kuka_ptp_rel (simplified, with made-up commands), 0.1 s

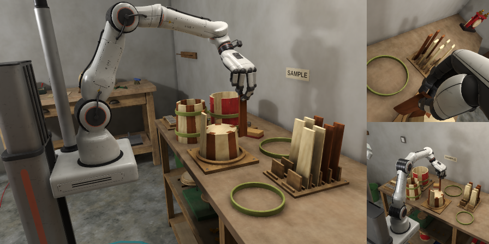R joints -11 20 86 -62 89 69, 669 -6 246, 0 3 -100, 27 -96 -3, 4, tips 21 54 177, 33 80 178, 9 78 179, -14 60 80, -31 60 73. Torso joints 493. Base. Camera 126 -1004 494, 25 92 -30, 96 -29 -8

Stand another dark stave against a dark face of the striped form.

PTP_REL {A1 -1.53, A2 1.14, A3 -1.54, A4 -0.94, A5 5.17, A6 2.36}
GRIP(0.0)
